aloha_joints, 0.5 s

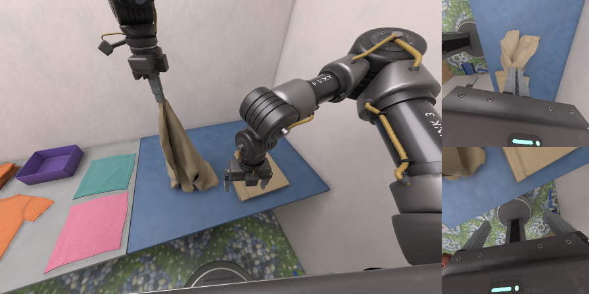R joints 109 15 -101 132 -73 10 -153, 373 -104 255, 0 0 -100, 0 -100 0, 110. L joints 137 6 -130 75 -73 53 56, 570 150 480, 0 0 -100, 100 -8 0, 3. Torso joints 800. Base. Camera 131 -6 698, 70 -5 -72, -7 -100 0
[2.397, 0.103, -2.264, 1.313, -1.271, 0.927, 0.971, 0.03, 1.899, 0.257, -1.759, 2.309, -1.282, 0.167, -2.667, 1.00, 0.800, 0.000, 0.000, 0.000]

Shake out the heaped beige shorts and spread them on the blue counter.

[2.402, 0.097, -2.268, 1.303, -1.276, 0.937, 0.962, 0.01, 1.905, 0.259, -1.753, 2.307, -1.283, 0.177, -2.668, 1.00, 0.851, 0.000, 0.000, 0.000]
